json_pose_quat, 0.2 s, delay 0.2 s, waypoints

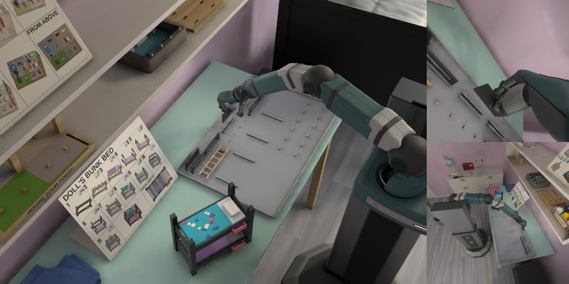R -140 -712 101, -26 -2 -97, 5 -100 1, 0, tips 15 40 124, 24 54 125, 6 54 125. Base. Camera 1063 32 1508, -55 -37 -75, -56 83 -1
{"arm": {"position": [-0.140, -0.712, 0.101], "rotation": [0.007, 0.991, 0.025, -0.129], "gripper": 0.000, "thumb": [0.015, 0.040, 0.124], "index": [0.024, 0.054, 0.125], "middle": [0.006, 0.054, 0.125]}, "base": [0.000, 0.000, 0.000]}

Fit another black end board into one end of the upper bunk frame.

{"arm": {"position": [-0.140, -0.712, 0.184], "rotation": [0.006, 0.991, 0.025, -0.128], "thumb": [0.017, 0.060, 0.115], "index": [0.021, 0.045, 0.121], "middle": [0.005, 0.044, 0.120]}}
